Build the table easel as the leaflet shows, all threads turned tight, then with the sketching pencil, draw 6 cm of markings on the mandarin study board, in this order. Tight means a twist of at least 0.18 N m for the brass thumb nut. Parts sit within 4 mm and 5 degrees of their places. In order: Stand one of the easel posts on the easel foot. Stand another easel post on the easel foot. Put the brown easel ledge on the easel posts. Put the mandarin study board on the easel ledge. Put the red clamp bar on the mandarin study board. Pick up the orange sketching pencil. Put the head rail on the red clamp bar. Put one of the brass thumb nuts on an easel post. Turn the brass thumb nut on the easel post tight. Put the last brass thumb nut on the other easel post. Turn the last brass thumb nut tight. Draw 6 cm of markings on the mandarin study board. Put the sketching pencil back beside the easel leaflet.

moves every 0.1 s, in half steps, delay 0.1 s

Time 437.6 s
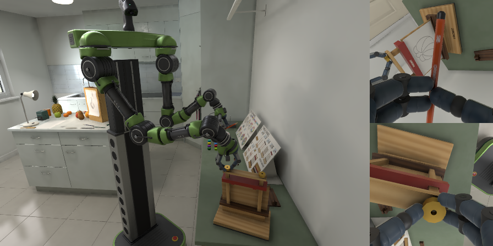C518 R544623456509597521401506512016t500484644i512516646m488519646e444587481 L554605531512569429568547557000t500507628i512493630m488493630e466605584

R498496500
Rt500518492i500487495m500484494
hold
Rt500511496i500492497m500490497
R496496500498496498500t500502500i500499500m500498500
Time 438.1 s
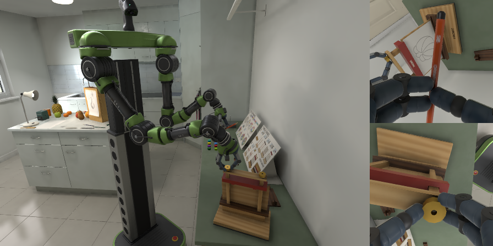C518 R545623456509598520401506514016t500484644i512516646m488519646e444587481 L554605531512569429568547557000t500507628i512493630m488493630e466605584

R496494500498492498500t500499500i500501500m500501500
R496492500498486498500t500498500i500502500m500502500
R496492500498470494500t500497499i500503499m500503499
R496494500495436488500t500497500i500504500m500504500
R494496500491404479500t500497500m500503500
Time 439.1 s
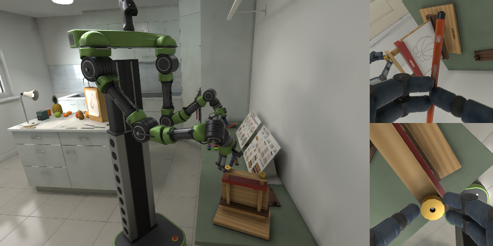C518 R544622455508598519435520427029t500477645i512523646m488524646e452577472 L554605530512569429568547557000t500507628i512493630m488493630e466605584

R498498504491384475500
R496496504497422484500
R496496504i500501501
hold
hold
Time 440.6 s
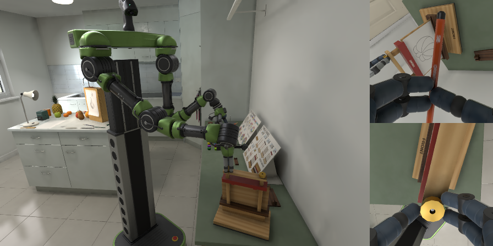C518 R544623456509597520491521403023t500479646i512519647m488519647e461566468 L554605531512569429568547557000t500507628i512493630m488493630e466605584

R498498502502520504500t500513495i500490496m500489496
R498500502503554510500t500510496i500492497m500491497
R498498500507590516500t500510496i500492497m500490496
R498498500511616523500t500512496i500491497m500488496
R496496500513626525500t500515494i500488496m500486495
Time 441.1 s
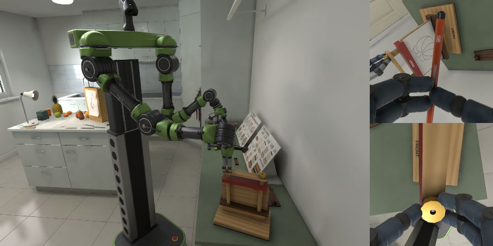C518 R544623456509598519457521412017t500482644i512516646m488517646e454575471 L554606531512569429568547557000t500507628i512493630m488493630e466605584

R498496502513630525500t500518493i500486495m500484494
R498496502513630525500t500520491i500485494m500482493
R498496502513630525500t500522489i500483493m500481492
R498496500511624523500t500521490i500484493m500482492
R500496500507590514500
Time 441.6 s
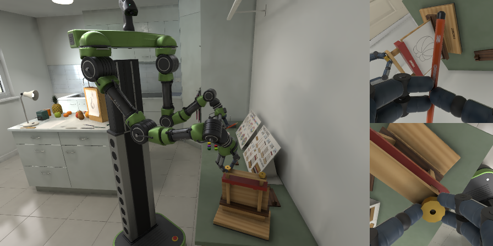C518 R544623455507598520404512475016t500483644i512515645m488516646e446584477 L554605531512569429568547557000t500507628i512493630m488493630e466605584

hold
hold
hold
R496496500
hold
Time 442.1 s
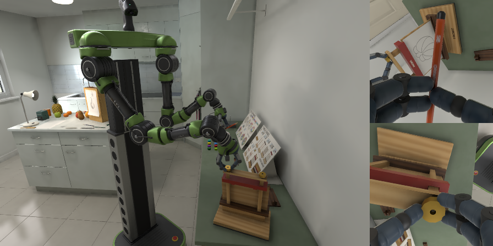C518 R545623455509598520401506514015t500483644i512515645m488516646e444587481 L554605531512569429568547557000t500507628i512493630m488493630e466605584

R496496500500502500500
R496496500500500500500t500512495i500490496m500489496
R496496500500498500500t500502499i500498499m500498499
R496494500498492498500t500499500i500501500m500501500
R496492500498488496500t500498500i500503500m500502500
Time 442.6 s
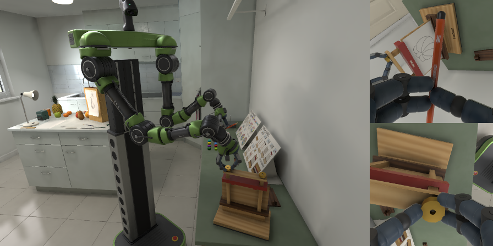C518 R545623455509598520401506513017t500482644i512515645m488517646e444587481 L554605531512569429568547557000t500507628i512493630m488493630e466605584

R496492500496470494500t500497500i500504500m500503500
R496492500495436488500m500503500
R496496500491400479500t500498500
R496498500489378473500
R498498500490370471500
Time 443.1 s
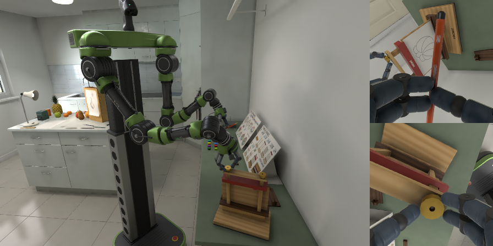C518 R544622455508598519402512482025t500478644i512520646m488521646e446585478 L554605531512569429568547557000t500507628i512493630m488493630e466605584

R498498502490368471500t500501500
R498498502491384473500t500499500i500502500m500502500
R498498504495422482500t500498501i500503501
hold
Ri500502501m500501500
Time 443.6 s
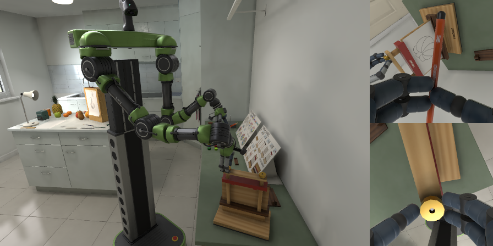C518 R544623455509598519452522415027t500477644i512521646m488522646e454575471 L554606530512569429568547557000t500507628i512493630m488493630e466605584

Rm500501500
Rt500499500i500501500
Ri500501500
hold
hold
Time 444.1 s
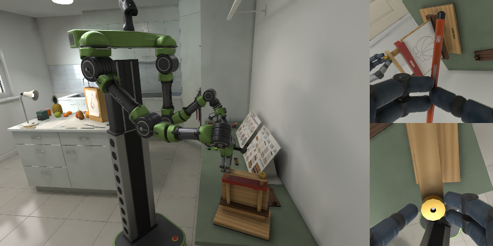C518 R544623456510598520457522412031t500475645i512523647m488524646e455574470 L554605531512569429568547557000t500507628i512493630m488493630e466605584

hold
R496500500500498500500
hold
R496500498
R498498498500498500500
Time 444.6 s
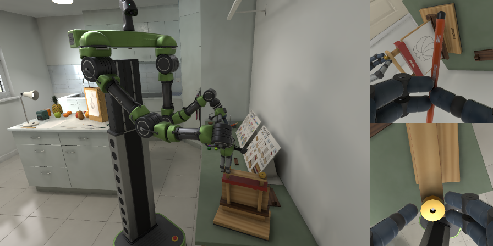C518 R544623455509598520458522412031t500475645i512524647m488524646e455573470 L554605531512569429568547557000t500507628i512493630m488493630e466605584

R498498500
hold
hold
hold
Ri500498500m500499500
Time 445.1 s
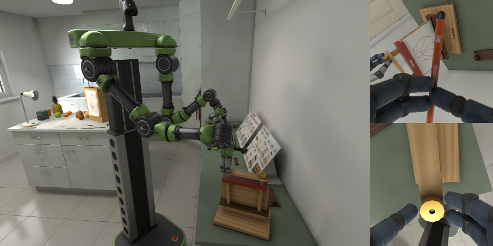C518 R544623455509598520459522412031t500475645i512524647m488524646e456573470 L554605531512569429568547557000t500507628i512493630m488493630e466605584

Rt500504500i500495500m500496500
hold
Ri500495500m500496500
Rt500504500i500495500m500496500
Rt500504500i500495500m500496500
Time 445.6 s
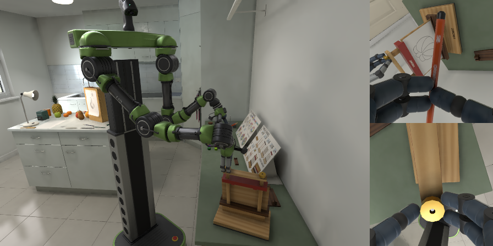C518 R544623455509598520459522412024t500478645i512519647m488520646e455573470 L554605531512569429568547557000t500507628i512493630m488493630e466605584

Rt500499501i500499500m500496501
Rt500501500i500498499m500499500
Rt500513495i500489496m500491497
Rt500525488i500480492m500483492
Rt500531484i500475489m500477490
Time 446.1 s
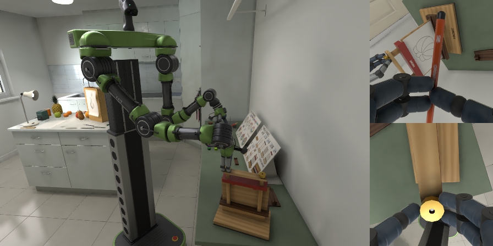C518 R544623455509598520459522412019t500480645i512517647m488517646e455573470 L554605531512569429568547557000t500507628i512493630m488493630e466605584

Rt500529485i500476489m500478490
Rm500477490
hold
hold
hold
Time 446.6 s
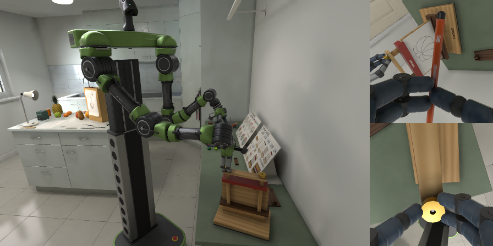C518 R544623455509598520459522412017t500482644i512515646m488517646e456573470 L554605531512569429568547557000t500507628i512493630m488493630e466605584

hold
hold
R496496504500504500500
R498496506502508500500
R497496510502514502500
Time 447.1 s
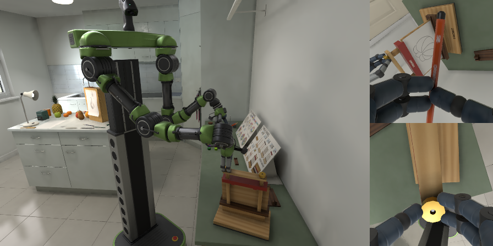C518 R544623456509598520458522412017t500482644i512515646m488517646e455574470 L554605531512569429568547557000t500507628i512493630m488493630e466605584

R497496510504520504500
R498496508504528506500
R498498504504536506500
R498498502504540506500
R496498502504542508500t500524488i500486494
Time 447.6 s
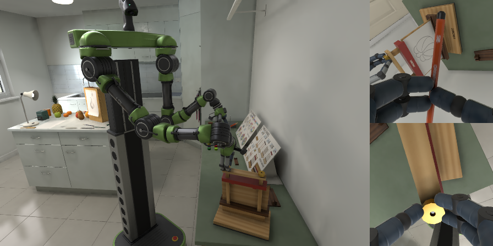C518 R545623457509598520442521421013t500483644i512510645m488518646e452577472 L554605531512569429568547557000t500507628i512493630m488493630e466605584

R496498502504542508500t500526486i500485493m500473487
R496498502504544508500t500526487i500486494
R496498502504544508500
R496498502504542506500i500487494m500472487
R496498502504530504500
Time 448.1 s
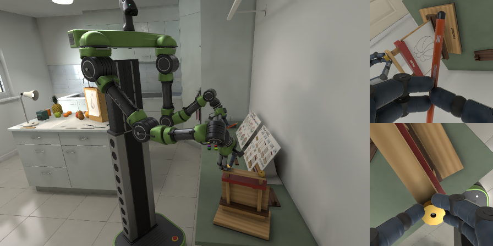C518 R545623456509598520422519440013t500484643i512509645m488519646e449581474 L554605530512569429568547557000t500507628i512493630m488493630e466605584

hold
hold
hold
hold
hold
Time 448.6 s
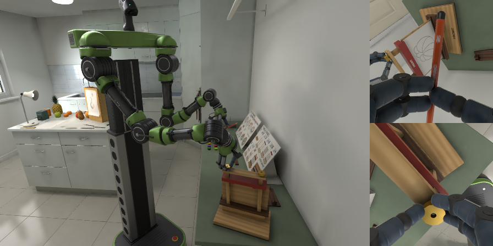C518 R545623456509598520415518451012t500484643i512508644m488519646e448582476 L554605530512569429568547557000t500507628i512493630m488493630e466605584

Ri500489495m500471486
hold
Rt500520491i500491496m500477490
Rt500507498i500497499m500492498
Rt500499500i500501500m500501500
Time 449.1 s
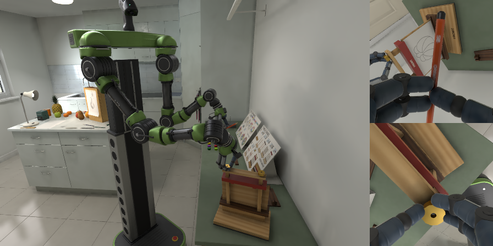C518 R545623456509598520415518451013t500484643i512509645m488519646e448582476 L554605531512569429568547557000t500507628i512493630m488493630e466605584

R496496498500500500500t500498500i500502500m500502500
R494494496t500497500i500503500m500503500
R494492496500498500500t500497500i500504500m500504500
R494492498500496498500t500489501i500517501m500508500
R496494498500494498500i500520501m500506500
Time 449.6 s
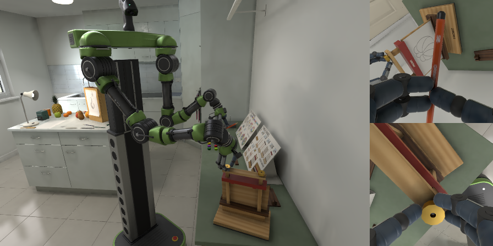C518 R545622456509598520415518451020t500480644i512512645m488523647e448582475 L554605531512569429568547557000t500507628i512493630m488493630e466605584

R496498500498488498500t500493501i500520501
R498500500496464494500m500501500
R498502502495442488500i500501501
R498502502495446488500i500496500
hold
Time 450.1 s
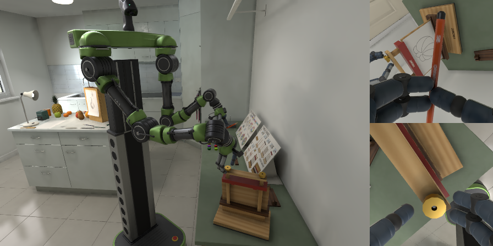C518 R544622456509598520425519436043t500471645i512533646m488528647e450580474 L554605531512569429568547557000t500507628i512493630m488493630e466605584

hold
hold
Ri500499500
hold
hold
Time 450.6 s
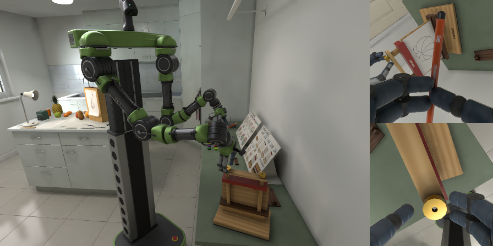C518 R544622456509598520436521426040t500471645i512529646m488528647e451578472 L554605531512569429568547557000t500507628i512493630m488493630e466605584

hold
hold
R496500498500498500500
R494502496500496500500
hold
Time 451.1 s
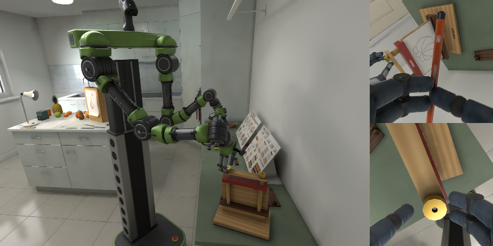C518 R544622456509598520436521426040t500471645i512528646m488528647e452578472 L554605531512569429568547557000t500507628i512493630m488493630e466605584

R496500498500496498500
R496498500
hold
R496498500500500500500
hold
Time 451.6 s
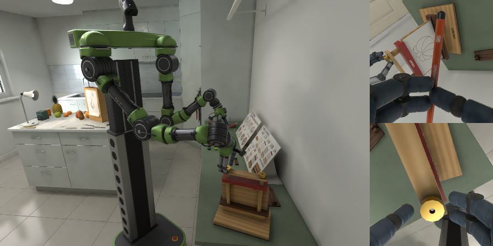C518 R544623455509598520438521425040t500471645i512528646m488528647e452578472 L554605531512569429568547557000t500507628i512493630m488493630e466605584

hold
Rt500504500i500495500m500494500
hold
Rt500504500
Rt500504500i500496500m500494499
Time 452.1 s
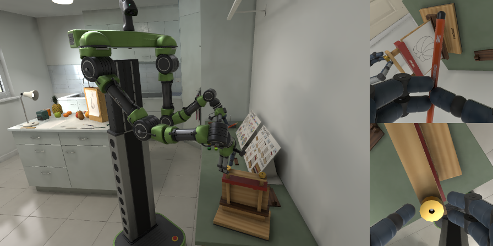C518 R544623455509598520438521425034t500473645i512525646m488525647e452577472 L554605531512569429568547557000t500507628i512493630m488493630e466605584

Rt500504500i500496500m500494499
Rt500504500i500496500m500495500
Rt500504500i500496500m500496500
Rt500504500i500496500m500496500
Rt500499500i500496500m500495500
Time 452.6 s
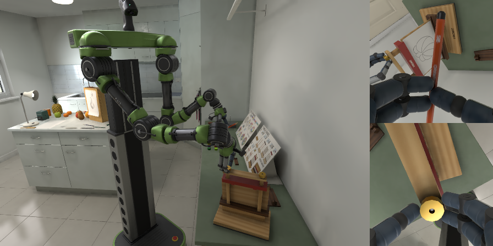C518 R544623455509598520438521425023t500479645i512519646m488518647e452577472 L554605531512569429568547557000t500507628i512493630m488493630e466605584

Ri500496500m500501500
Ri500495500m500501500
Ri500498500
Rt500509497i500495498m500492498
Rt500518493i500489495m500485495
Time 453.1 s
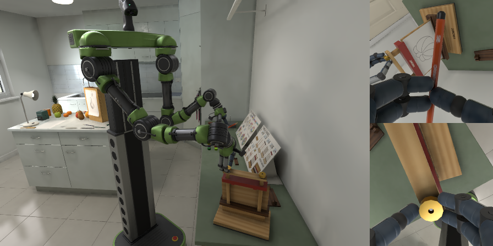C518 R544623455509598520438521425023t500477645i512516647m488518647e452577472 L554605531512569429568547557000t500507628i512493630m488493630e466605584

Rt500516495m500487496
R498498502t500517494i500487495m500486495
Rt500519492i500485494m500483493
Rt500520492
hold
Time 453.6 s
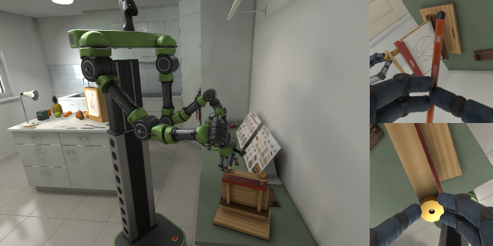C518 R544623455509598520438521425018t500480644i512515646m488516646e452577472 L554605531512569429568547557000t500507628i512493630m488493630e466605584

Ri500484494
hold
hold
hold
hold
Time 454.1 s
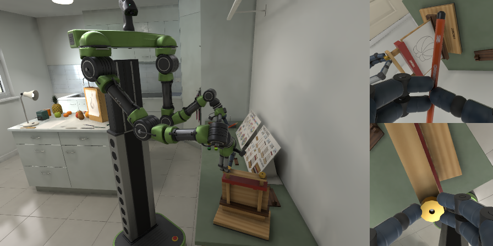C518 R544623455509598520438521425017t500481644i512515646m488516646e452577472 L554605531512569429568547557000t500507628i512493630m488493630e466605584

R498498504500504500500
R498498508500510502500
R498498508502518504500
R498498508504526504500t500521491i500483493m500481492
R498498504504532506500t500524489i500481491m500479490
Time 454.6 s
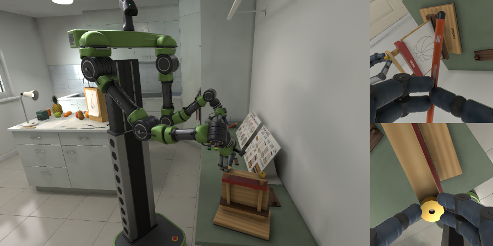C518 R544623456509598520434520427017t500481644i512515646m488516646e451578473 L554605531512569429568547557000t500507628i512493630m488493630e466605584

R498498504504536506500t500526487i500480490m500476489
R498498502504538506500t500527486i500480490m500475488
R498498502504538506500i500482491
R496498502502528504500i500483492m500474488
hold
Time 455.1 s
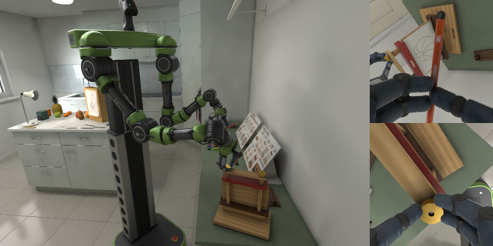C518 R545623456509598520416518448015t500482644i512511644m488517646e448582475 L554605531512569429568547557000t500507628i512493630m488493630e466605584

hold
hold
R498498500
hold
hold
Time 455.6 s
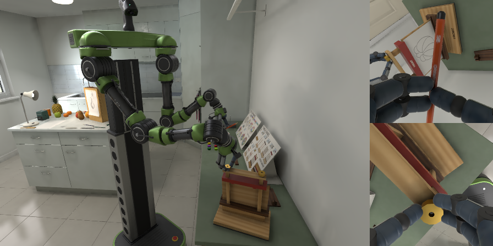C518 R544623456509598520414518451015t500482644i512511644m488517646e448583476 L554605531512569429568547557000t500507628i512493630m488493630e466605584

hold
Rt500526487i500485493m500472487
hold
hold
hold
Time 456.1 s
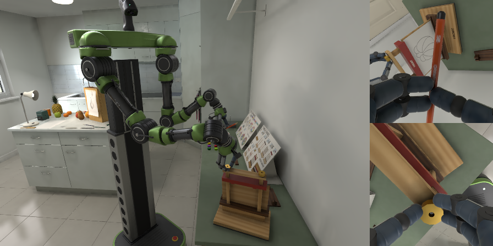C518 R545623456509598520414518451015t500482644i512510644m488517646e448583476 L554605531512569429568547557000t500507628i512493630m488493630e466605584

Rt500514495i500492497m500485495
R498498502500500500500t500500499i500499500m500499500
R496496500500498500500t500498500i500501500m500501500
R494492496t500498500i500503500m500502500
R494492496500494498500t500497500i500504500m500503500
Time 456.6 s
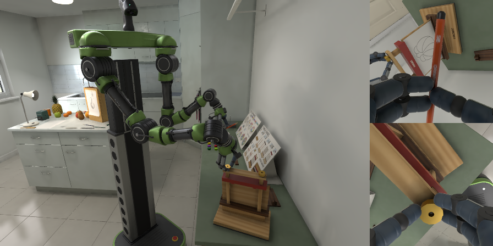C518 R544623456509598520415517451019t500479644i512512645m488518647e448582475 L554605531512569429568547557000t500507628i512493630m488493630e466605584

R496492498500492498500t500492500i500513500m500510499
R496496500498488496500t500490501i500515501m500509500
R496498500498480496500t500494501i500516501m500507500
R496498500495448490500t500498501i500510501
R496498502493412482500i500502501
